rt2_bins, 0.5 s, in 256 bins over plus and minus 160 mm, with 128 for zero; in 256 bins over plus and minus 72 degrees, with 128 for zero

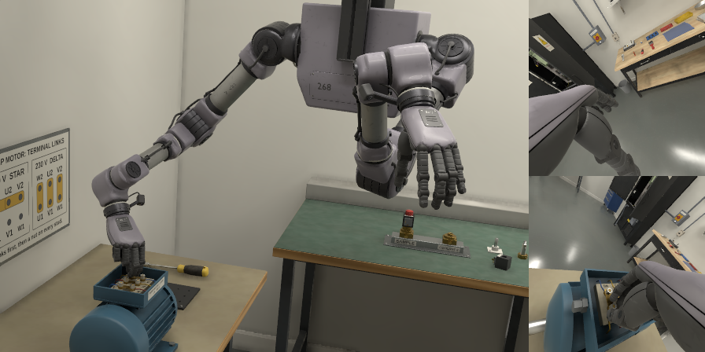R 355 -430 215, 0 0 -100, 51 86 0, 12, tips 15 33 124, 22 60 125, 5 60 125, -11 40 66, -27 37 59. L 564 263 599, 0 0 -100, -80 -61 0, 96, tips 15 12 123, 26 -105 124, 5 -106 125, -16 -106 122, -40 -102 103. Base. Camera 1638 436 883, -89 -37 -26, -40 91 7

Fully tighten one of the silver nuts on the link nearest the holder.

0 127 128 127 127 128 128 255 128 129 127 128 126 128 128 126 127 128 128 128 128 128 128 128 128 128 128 128 128 0 128 128 128 128 128 128 128 128 128 128 128 128 128 128 128 128 128 128
